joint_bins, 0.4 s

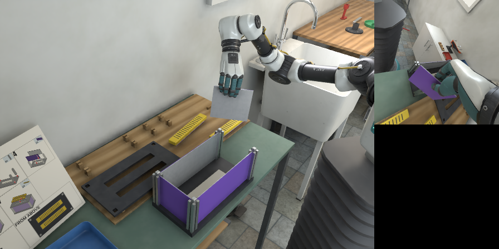R joints 40 60 110 110 -107 -37, 398 -337 1160, 2 5 -100, 18 98 5, 0, tips 15 39 124, 20 53 126, 5 52 124, -12 49 122, -27 50 109. Torso joints 380. Base. Camera 791 574 1742, -20 -78 -60, -97 22 4

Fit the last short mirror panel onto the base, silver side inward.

127 129 127 128 128 126 0 128 128 128 128 128 128 128 128 128 128 128 128 128 128 128 128 175 196 92
